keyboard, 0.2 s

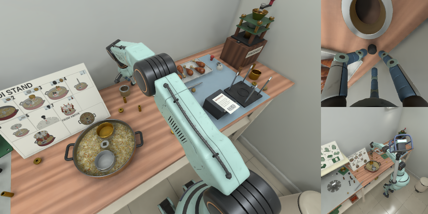R -179 606 692, 7 95 31, -53 -22 82, 45, tips 0 -28 147, 13 13 155, -39 23 147. Base. Head -32 52. Camera 650, 0 79 62, 100 0 0

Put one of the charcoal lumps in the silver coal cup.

> d2 f15 w3 x1
